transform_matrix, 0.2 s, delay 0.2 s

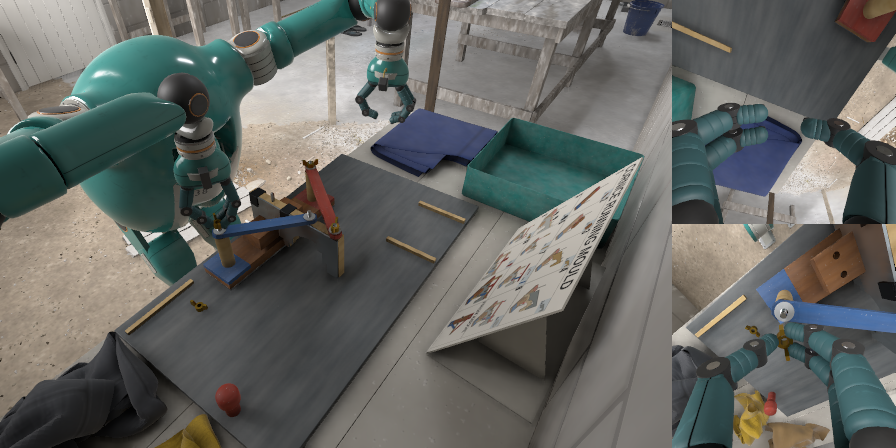R 345 -146 178, -1 -1 -100, 53 85 -1, 6, tips 0 -14 145, 12 8 146, -12 10 147. L 428 305 204, 0 -1 -100, -94 -35 1, 28, tips 0 24 129, 12 -22 131, -12 -22 131. Base. Camera 871 -473 686, -45 59 -67, 81 59 -2
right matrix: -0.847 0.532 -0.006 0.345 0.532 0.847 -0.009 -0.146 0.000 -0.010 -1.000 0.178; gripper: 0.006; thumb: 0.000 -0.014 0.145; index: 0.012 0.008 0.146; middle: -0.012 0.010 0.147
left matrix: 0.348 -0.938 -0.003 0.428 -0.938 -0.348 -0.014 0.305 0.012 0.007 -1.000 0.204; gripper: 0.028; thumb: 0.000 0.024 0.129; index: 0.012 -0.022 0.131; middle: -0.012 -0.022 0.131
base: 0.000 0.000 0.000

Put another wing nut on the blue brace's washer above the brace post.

right matrix: -0.847 0.532 -0.008 0.337 0.532 0.847 -0.007 -0.141 0.004 -0.010 -1.000 0.174; gripper: 0.000; thumb: 0.000 -0.005 0.142; index: 0.012 0.004 0.144; middle: -0.012 0.000 0.143
left matrix: 0.348 -0.938 -0.002 0.428 -0.938 -0.347 -0.014 0.305 0.012 0.007 -1.000 0.204; gripper: 0.029; thumb: 0.000 0.023 0.129
